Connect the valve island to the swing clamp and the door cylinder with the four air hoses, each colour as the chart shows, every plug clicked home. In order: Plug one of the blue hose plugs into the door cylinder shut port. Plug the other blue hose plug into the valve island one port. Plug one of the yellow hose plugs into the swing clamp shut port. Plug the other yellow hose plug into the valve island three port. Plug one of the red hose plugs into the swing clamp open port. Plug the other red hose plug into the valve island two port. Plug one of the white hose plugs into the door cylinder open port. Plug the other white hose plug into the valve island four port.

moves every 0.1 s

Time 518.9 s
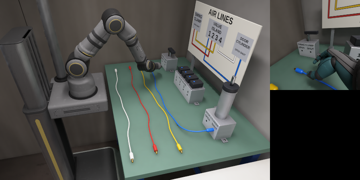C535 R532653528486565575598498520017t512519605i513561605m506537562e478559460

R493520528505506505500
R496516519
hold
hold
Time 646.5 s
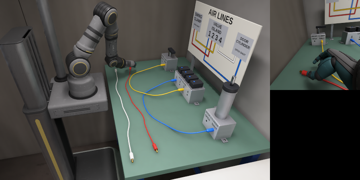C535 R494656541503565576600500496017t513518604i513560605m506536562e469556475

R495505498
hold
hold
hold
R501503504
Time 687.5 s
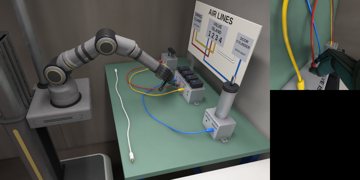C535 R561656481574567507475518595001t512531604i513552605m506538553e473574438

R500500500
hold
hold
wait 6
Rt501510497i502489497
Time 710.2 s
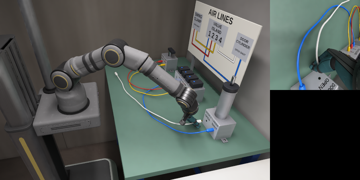C535 R573660403567571478474551582000t509539604i517537604m505538552e484575413

Rt505512496
hold
hold
hold
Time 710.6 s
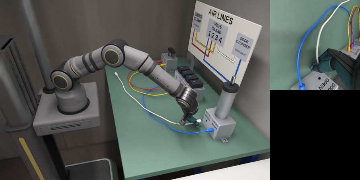C535 R573660403567571478474551582000t507539604i516536603m505538552e484575413

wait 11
R494499501502501499500t506508498i500494497
R488498502504502498500
R485497504508504497500
R485498506512505496500
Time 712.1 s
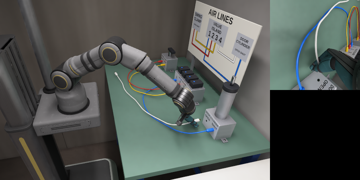C535 R569659404568570479477548585000t506539604i515537603m505538552e482572412

R486499507515507494500
R487500507517508494500
R488500508517508493500
R489501508518508493500t507509497i501493497
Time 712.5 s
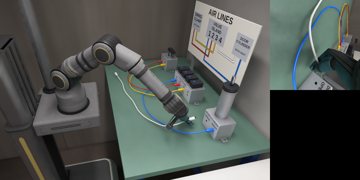C535 R565659407572568486488531594000t507539604i515537603m505538552e477568405

R490502509517508493500i501494497
R490503509517508493500t507508498
R490504510516507494500
R490505509515506494500
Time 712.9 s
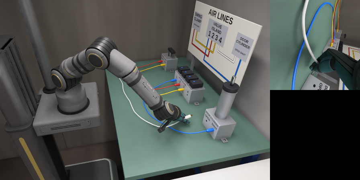C535 R561660410576564493500512599000t507539604i516535603m505538552e474569398

R492507508512505496500
R494509506508504497500
Rt506499500i499505501m500500502
Rt505481502i497523504m500499506
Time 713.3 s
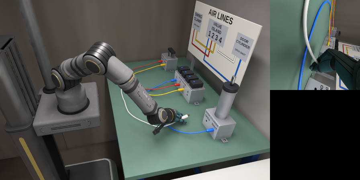C535 R559663413578562496505500600000t507538604i516536603m505538553e473571393

R500501500t506474501i497532503
Rt506470501i498534502m500499507
Rt502480499i499521499m500499504
Rm500500504
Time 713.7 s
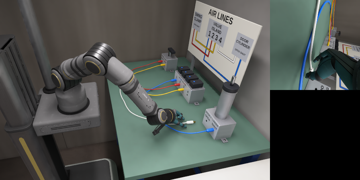C535 R559663413579562496505500600029t513511605i513569606m505536560e473571393

Rt500495499
hold
hold
R500499500
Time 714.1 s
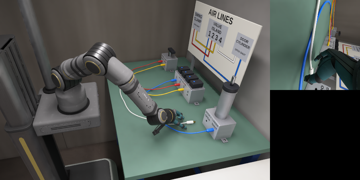C535 R559663413579562496505500600035t512507604i513572605m505537562e473571393

R496495500e495496497
R492490501
R488485501
R487483501
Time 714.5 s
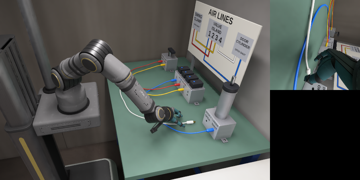C535 R556659413579562496505500600036t512506604i513573605m505537562e470569393

R487484501
R489487501
R493492500
hold
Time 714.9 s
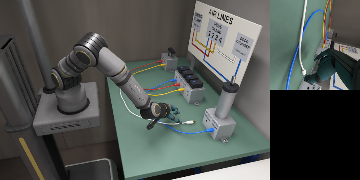C535 R552655413579562496505500600036t512506604i513573605m505537562e466564394

R500499500
hold
hold
R508500500500497500500t500507500i500494500
R517501499500494500500t500512500i500488500
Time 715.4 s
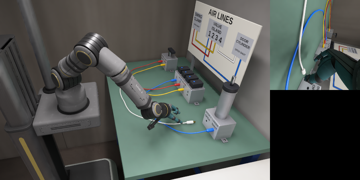C535 R554655413579562497503500600032t513509604i513570605m505537562e467564395

R526505499500491500500t500504500i500497500
R529509499500488500500t501507500i501494500m500500498
R526515499500488500500t500501500i500497500m500499500
R520519500500490500500t500503500i500495500m500500501
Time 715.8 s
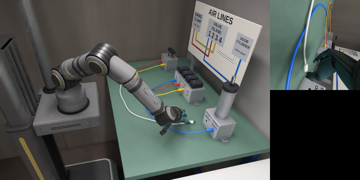C535 R563659413578562508490500599021t513516604i513563605m505536562e474572395

R512518500500494500500t500499500i500499500m500500501
R506515501t500505499i500495499
R502509500t500501500i500499500
Rt500502500i500497500
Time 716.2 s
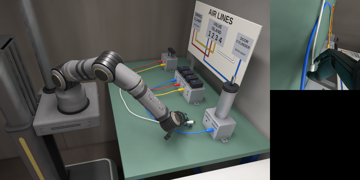C535 R565664413578562511486500599018t513518604i513560605m505537562e479579394

Rt500506499i500494499m500500498
Rt500504500i500497500m499500500
Ri500496500m500500501
Rt500502501i500498501m500500501
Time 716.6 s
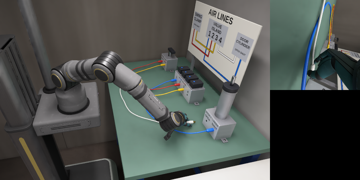C535 R565664413578562511486500599012t513522604i513556605m505536562e479579394

Rt500503500i500496500
Rt500504500i500496500
Rt500504500i500495500
Rt500504500i500495500
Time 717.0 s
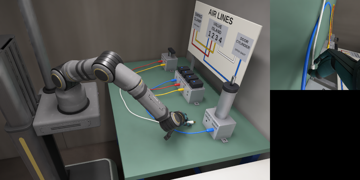C535 R565664413578562511486500599006t513525604i513552606m505537562e479579394

Rt500504500i500495500
Rt500501499i500498499
Rt500506498i501494497m500500499
Rt501510497i502489496m500500497
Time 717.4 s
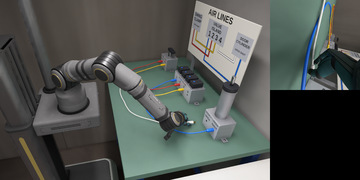C535 R565664413578562511486500599005t513526604i513549605m505537562e479579394

Rt501512496i502489496
Rm500500497
Rm500500497
Rt501511497
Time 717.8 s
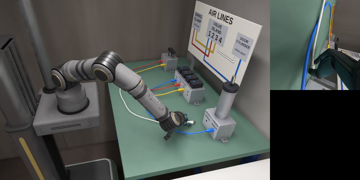C535 R565664413578562511486500599004t513527604i514549605m505537558e479579394

Rm500500497
hold
hold
R499493499t502516495i502485494m500500498
R497486498498499500500t502518494i503484493m500500498
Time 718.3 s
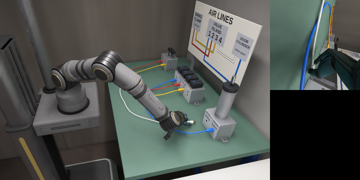C535 R565663413578562511486500599003t513527604i513549605m505537555e478579394

R496481496494498499500i503483493m500500498
R496481494489498499500m500501498
R498482490484497499500
R501484486482496500500
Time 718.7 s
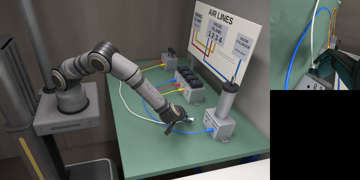C535 R564656410578562505483514597003t513527604i513549605m505538553e476572397

R506488485482496500500
R511494485485497500500
R515500490490498500500
R515504494
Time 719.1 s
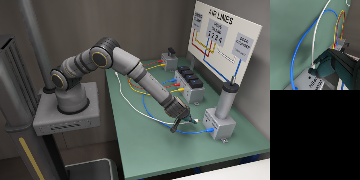C535 R568654405578562497479530593003t513527604i513549605m505538553e477570402

R511504498
hold
hold
hold
R503500501
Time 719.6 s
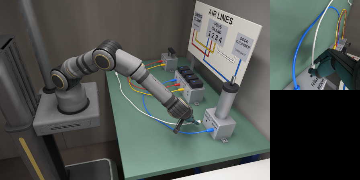C535 R570655405578562497479531593003t513527604i513549605m505538553e479572402

R506500502
R507500502
R507500502
R508499502
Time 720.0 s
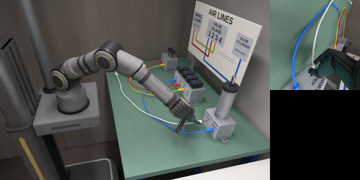C535 R572655406578562497479531593003t513527604i513549605m505538553e480573402

R508499503
R508499502
R506500501
R506500501
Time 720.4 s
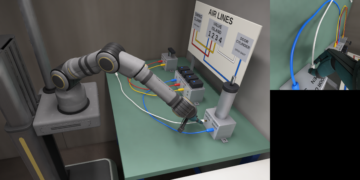C535 R575655406578562497479531593003t513527604i513549605m505538553e481575403

R506500501
R506500501
R507500500
R507500501
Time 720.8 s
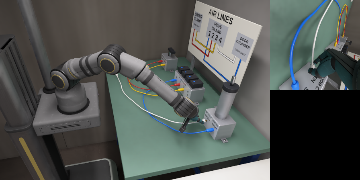C535 R576655407578562497479531593003t513527604i514549605m505538553e482577404

R508500501500501499500
hold
hold
hold
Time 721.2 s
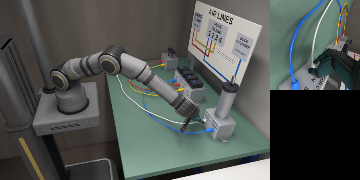C535 R577655407579562497480531593003t514528604i514549605m505538553e483578404

R501500500500500500500
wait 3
R501500500
hold
hold
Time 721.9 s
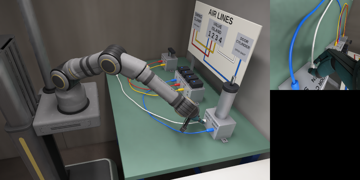C535 R577656407579562497480531593003t514527604i514549605m505538553e483577404

hold
R501500500t501513496i502488496
Rt500504499i500496499
Rt500499500i500501500
Rt500498500i500501500
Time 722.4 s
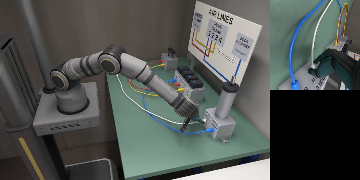C535 R577656407579562497480531593005t514526604i513551605m505538553e483577404

Rt500498500i500502500
Rt500498500i500502500
Rt500495500i500505500m500500502
Rt499496500i499505500m500498503
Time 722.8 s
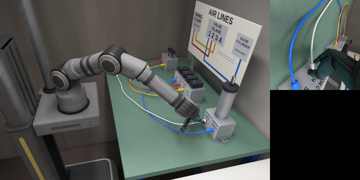C535 R577656407579562497480531593011t513523604i514554605m505538554e483577404

Rm500497505
Rm500499506
Rm500499504
R497500499500499497500
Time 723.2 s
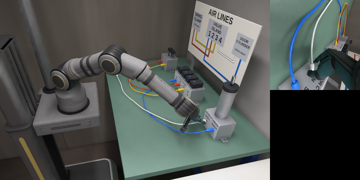C535 R577656407579562497480531593013t513521604i513557606m505535559e483577404

R494500497501498494500m500500502
R490500496502498491500
R488501496502497490500
R487502497502497491500m500501501
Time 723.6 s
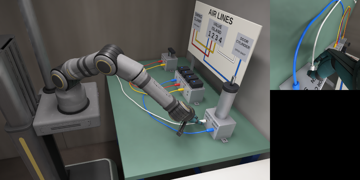C535 R574656406585553500480531593013t513521604i513557606m506536561e480575400

R489502498502497493500m500501501
R493501499
Rm500501501
R499500500500500499500
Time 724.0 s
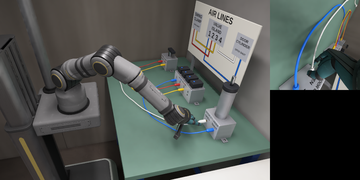C535 R572656406587549503480531593013t513521604i513557606m506537562e478575397

hold
R500499500
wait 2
Ri500499500
R500499500t500501500i500498500
R501498500500500501500t500506499i501493498m500500499
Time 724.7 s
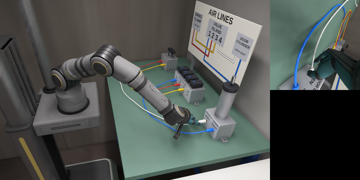C535 R572656405587549502480531593013t513521604i513556606m506537562e477575397

Rt500502500i500497500m499500500
R501498500t500504500i500495500
Ri500498501m500500501
Rt500503500i500495500
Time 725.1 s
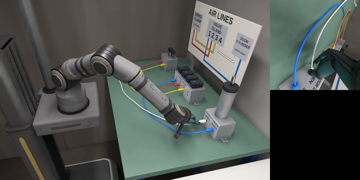C535 R572655405587549502480531593006t513525604i513551606m505537562e478574397

Rt500503500i501495500
Rt500504500i501494500
Ri501494500
Rt500504500i501494499
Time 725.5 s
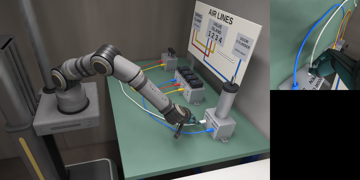C535 R572655406587549502480531593000t513529604i514546606m505537563e478574397

Rt500504500i500499499
hold
Rt500504500
Rt500504500
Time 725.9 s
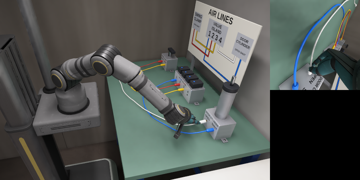C535 R572655405587549502480531593000t513532604i514547605m505537563e478574397

R501500500i499500500
Rt499505500
R502500501t499505500i500499500
R503500501t499505500
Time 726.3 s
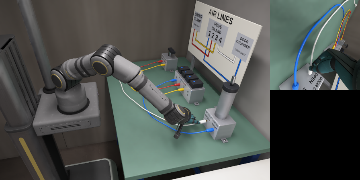C535 R572655405587549502480531593000t513536605i513548606m505537563e478574397

R504500502t500506499i501497499
R505500502t500508497i502490497m500500499
Rm500500497
Rt499509497i501489497
